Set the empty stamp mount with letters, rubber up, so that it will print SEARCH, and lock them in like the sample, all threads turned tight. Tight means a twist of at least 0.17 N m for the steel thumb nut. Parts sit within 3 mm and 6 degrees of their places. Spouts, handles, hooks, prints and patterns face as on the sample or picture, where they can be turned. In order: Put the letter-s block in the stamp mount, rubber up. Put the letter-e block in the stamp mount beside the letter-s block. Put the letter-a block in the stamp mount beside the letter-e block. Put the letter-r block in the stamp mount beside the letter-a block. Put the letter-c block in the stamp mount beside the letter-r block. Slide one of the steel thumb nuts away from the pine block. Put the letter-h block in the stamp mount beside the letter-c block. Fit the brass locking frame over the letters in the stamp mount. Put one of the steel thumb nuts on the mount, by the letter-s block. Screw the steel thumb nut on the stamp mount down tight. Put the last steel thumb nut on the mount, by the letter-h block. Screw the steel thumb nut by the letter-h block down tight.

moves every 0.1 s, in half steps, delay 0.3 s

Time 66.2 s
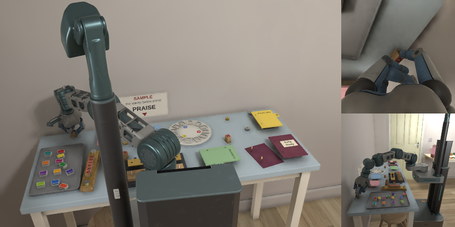C531 R369720586487593534504466594000t500523628i519500659m500483594r482500659e430649516

R533442471500514500500
R558458452500524500500
R581480434500534500500
R592494422500540500500
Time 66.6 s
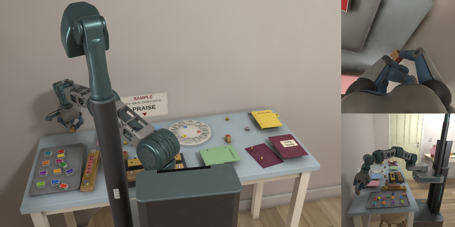C531 R371711585488593535505466594000t500523628i518500658m500483594r482500659e431644515

R596500419498542500500
R596500419498542500500
R596500419498540498500e561462458
R596500419498540498500
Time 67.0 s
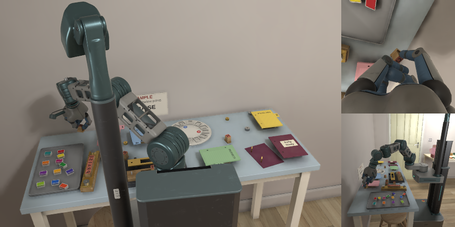C531 R386706573495593537526465590000t500523628i518500658m500483594r482500659e444630507

R596502419498542500500
R596502419498542500500
R596500419498542498500
R596500419498542498500
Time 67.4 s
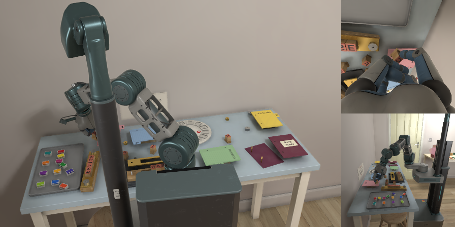C531 R409705554507593537554466577000t500523628i518500658m500483594r482500659e462618495

R594502419498542500500
R596502419496542499500
R596500419497542497500
R594500421498542498500
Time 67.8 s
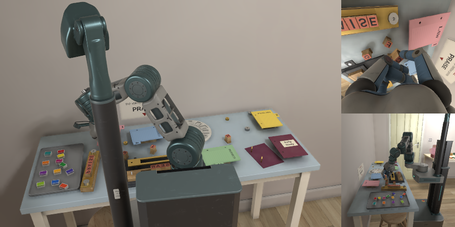C531 R427705539516593534572466560000t500523628i518500658m500483594r482500659e472613489

R594500421498542500500
R588502428498538500500
R573504441498532498500
R549510458497522497500
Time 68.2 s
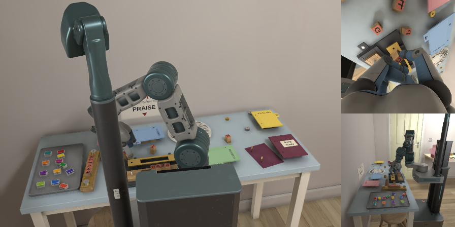C531 R447706522525593527587466536000t500523628i518500658m500483594r482500659e486608483

R523520479496512499500
R508524492
R500518498
R500510500500500500500
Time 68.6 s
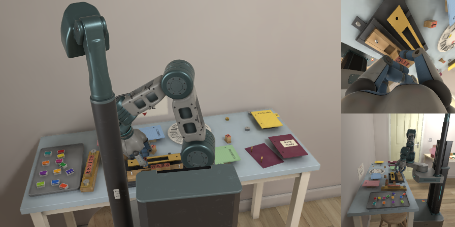C531 R463707509530593521593466516000t500523628i518500658m500483594r482500659e498606479

R500504500
hold
hold
hold
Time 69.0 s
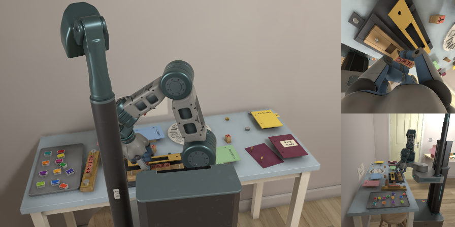C531 R464711508531593520593466515000t500523628i518500658m500483594r482500659e497607479

R502500500498500500500
R502502502496502499500
R503506503494502499500
R506510501494502499500
R504512501496502499500
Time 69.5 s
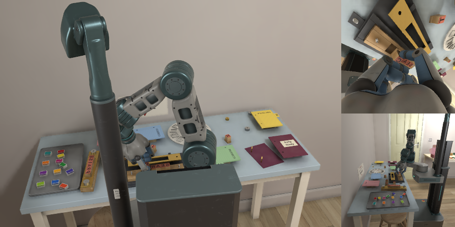C531 R464711508531593519593466515000t500523628i518500658m500483594r482500659e497607479

R502512500
R500512500
R502512500
R502510500
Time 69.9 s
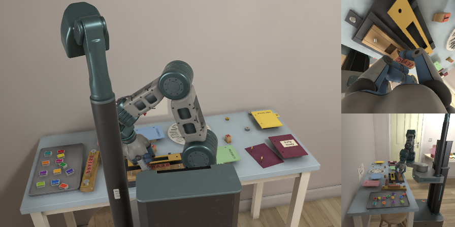C531 R465712508532593515593466515000t500523628i518500658m500483594r482500659e496607480

R502508500
hold
hold
hold
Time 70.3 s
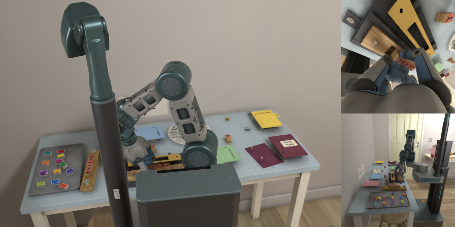C531 R465715508532593515593466514000t500523628i518500658m500483594r482500659e495608480

Ri503500500r497500500
hold
hold
Ri503500500r497500500
Rr497500500
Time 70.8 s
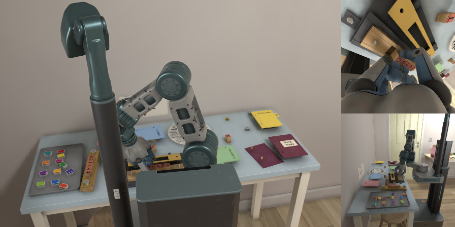C531 R465715508532593515593466514000t500523628i520500658m500483594r481500659e495608480

Ri503500500
Rr497500500
Ri501500499
hold
Rr499500499
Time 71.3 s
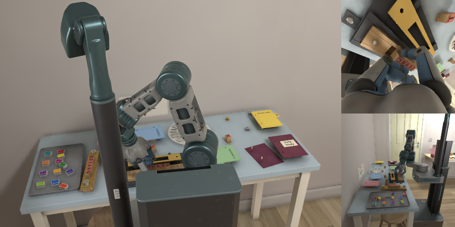C531 R465715508532593515593466514000t500523628i524500658m500483594r476500659e495608480

Rr500500499
hold
Rr501500499
R502496500
R502490500
R500482500
R500478500
R500466500
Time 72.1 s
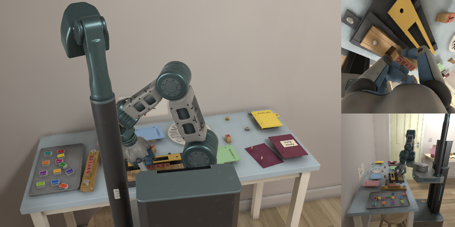C531 R465715508532594515593466514000t500523628i524500657m500483594r476500658e495608480

R500448500
R500446500
R500460500
R500478500
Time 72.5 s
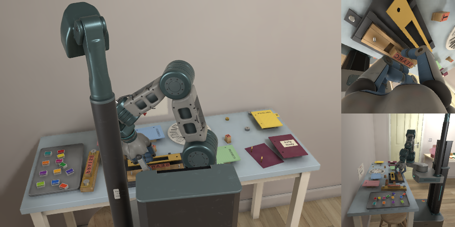C531 R465709508532594515593466515000t500523628i524500657m500483594r476500657e500606479

hold
hold
hold
B497500497
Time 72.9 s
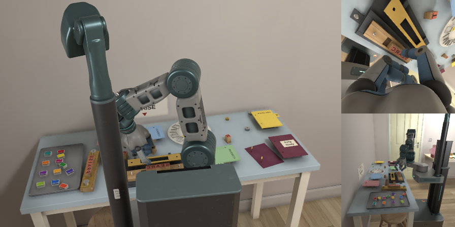C531 R465701508532594515593466515000t500523628i524500657m500483594r476500657e502605479

B490500488
B479500475
B468501461
B458502450
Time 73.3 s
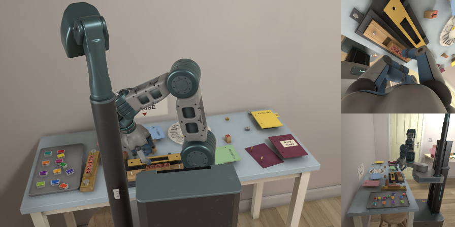C531 R466701507532594515593466513000t500523628i524500657m500483594r476500657e503605477

R502498498 B450503441
B444503435
B440504430
B437504427
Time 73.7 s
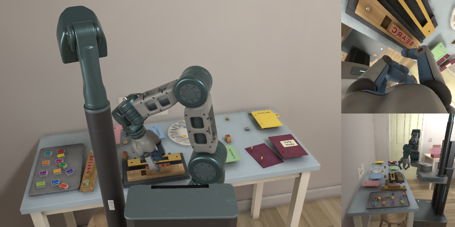C531 R477701495534594511594466502000t500523628i524500657m500483594r476500657e509605464

R500500500 B436504427
B437504429
B441504432
B447503439
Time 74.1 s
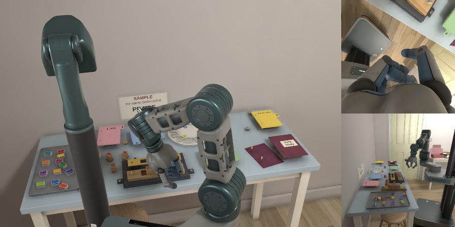C531 R493701471535594503592466481000t500523628i524500657m500483594r476500657e517605434

B454503448
B462502457
R500500502 B472502469
B484501483
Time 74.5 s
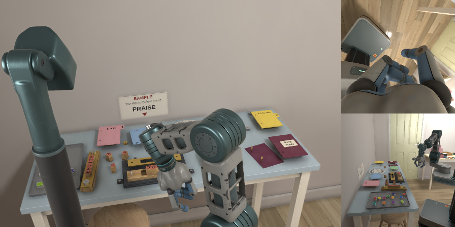C531 R503701443535594495586466461000t500523628i524500657m500483594r476500657e518605398

B495501493
R500502502 B506501491
B518500478
B530500461
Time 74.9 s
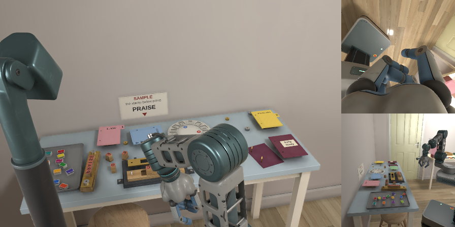C531 R504701434535594493583466456000t500523628i524500657m500483594r476500657e516605389

B541499448
B549498437
R504500501 B556497429
B560496425
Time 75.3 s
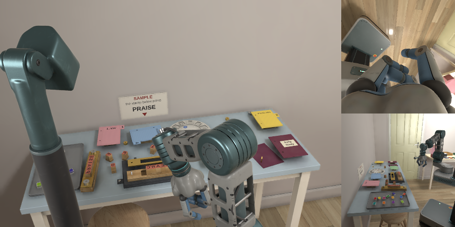C531 R515701440534593491580466450000t500523628i524500657m500483594r476500657e522605393

B562495423
B562495424
B560495429
B555496435
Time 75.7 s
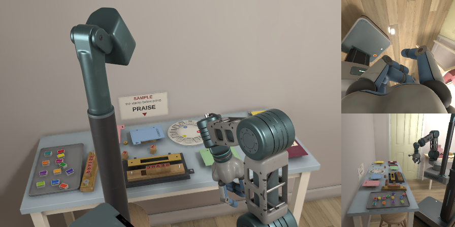C531 R548701451532593484568466435000t500523628i524500657m500483594r476500657e544605403

B548497444
B539497455
B529498467
B517499483
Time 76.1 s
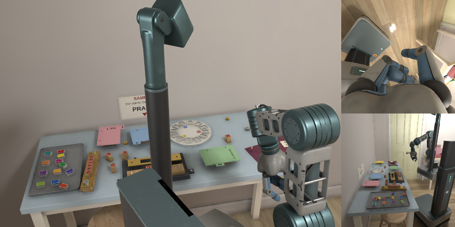C531 R587701455527594477551466421000t500523628i524500657m500483594r476500657e575605409

R496498501500500500500 B507499498
B503499507
B504499515
B508499525
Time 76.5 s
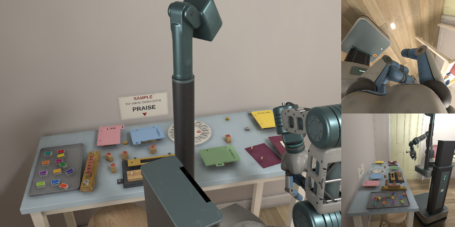C531 R599701454525594475546466418000t500523628i524500657m500483594r476500657e584605409

R500502502 B512499535
B515499544
R500500502 B518500552
B520500560
